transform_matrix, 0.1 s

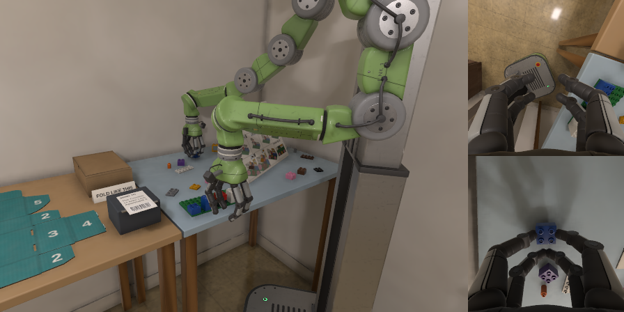R 553 -360 29, -1 0 -100, -94 35 0, 25, tips 18 -20 146, 18 21 146, -18 5 146, -18 -5 146. L 254 196 87, 0 0 -100, 91 -41 0, 36, tips 19 26 147, 18 -26 146, -18 -26 146, -18 26 147. Base. Camera 119 820 467, 18 -92 -34, -98 -21 3
right matrix: -0.353 -0.935 -0.006 0.553 -0.935 0.353 -0.003 -0.360 0.005 0.005 -1.000 0.029; gripper: 0.025; thumb: 0.018 -0.020 0.146; index: 0.018 0.021 0.146; middle: -0.018 0.005 0.146; ring: -0.018 -0.005 0.146
left matrix: 0.411 0.911 0.002 0.254 0.911 -0.411 0.000 0.196 0.001 0.001 -1.000 0.087; gripper: 0.036; thumb: 0.019 0.026 0.147; index: 0.018 -0.026 0.146; middle: -0.018 -0.026 0.146; ring: -0.018 0.026 0.147
base: 0.000 0.000 0.000

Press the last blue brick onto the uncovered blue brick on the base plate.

right matrix: -0.353 -0.936 -0.007 0.553 -0.936 0.353 -0.003 -0.360 0.005 0.006 -1.000 0.045; gripper: 0.010; thumb: 0.018 0.006 0.133; index: 0.018 -0.018 0.125; middle: -0.018 -0.032 0.118; ring: -0.018 0.032 0.118
left matrix: 0.411 0.911 0.003 0.254 0.911 -0.411 0.000 0.196 0.001 0.002 -1.000 0.087; middle: -0.018 -0.026 0.147
